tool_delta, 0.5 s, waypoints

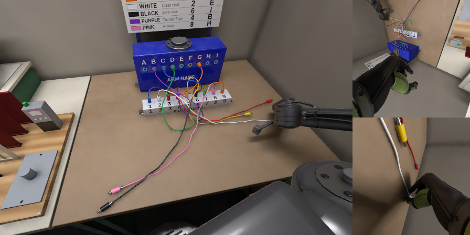R 452 492 422, 72 69 4, -5 0 100, 2, tips 15 35 125, 15 61 127, 7 43 74, -10 40 66, -22 39 59. L -417 23 400, -37 59 72, -84 -54 2, 14, tips 15 -26 124, 15 -68 126, 6 -43 74, -10 -40 66, -21 -39 60. Base. Head -26 49. Camera 505, 0 75 66, 100 0 0

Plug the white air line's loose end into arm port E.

R502499502501500500498t504529486i506467484m500500497r500500497l501500497 L500500500500500500499t501501500i500500500m500500500r500500500l500500500 B500500500 E501500
